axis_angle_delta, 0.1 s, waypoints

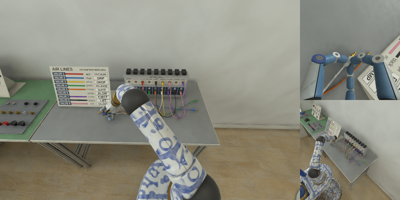R 516 452 883, -4 54 -84, 83 48 27, 10, tips 0 -15 132, 9 5 130, -12 7 132. Base. Head 0 48. Camera 20 151 1595, 67 0 -74, 0 -100 0

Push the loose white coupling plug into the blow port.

position: -4.8 -3.8 2.4; rotation: -0.09 -1.00 -0.02 4.2; gripper: 0.0; thumb: 0.0 0.7 -0.5; index: -0.5 -0.3 -0.3; middle: 1.0 -0.7 -0.9
base: 0.0 0.0 -0.1
head: -0.5 0.0
